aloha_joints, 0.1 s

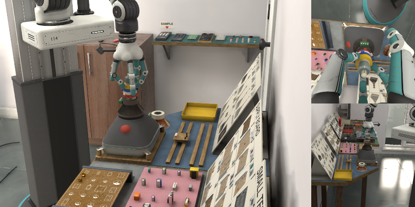R joints -11 24 124 1 32 -72, 484 85 245, 0 0 -100, 12 99 1, 37, tips 0 -26 146, 89 -29 145, 16 23 147, -15 20 146, -89 -29 145. Torso joints 809. Base. Camera 1675 -619 710, -77 52 -37, 57 82 -2
[-0.193, 0.426, 2.156, 0.009, 0.552, -1.264, 0.24, 0.000, -0.026, 0.146, 0.089, -0.029, 0.145, 0.016, 0.023, 0.147, -0.015, 0.020, 0.146, -0.089, -0.029, 0.145, 0.809, 0.000, 0.000, 0.000]

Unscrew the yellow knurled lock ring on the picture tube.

[-0.192, 0.425, 2.159, 0.011, 0.554, -1.721, 0.14, 0.000, -0.012, 0.139, 0.089, -0.029, 0.145, 0.009, 0.008, 0.140, -0.004, 0.012, 0.140, -0.089, -0.029, 0.145, 0.810, 0.000, 0.000, 0.000]
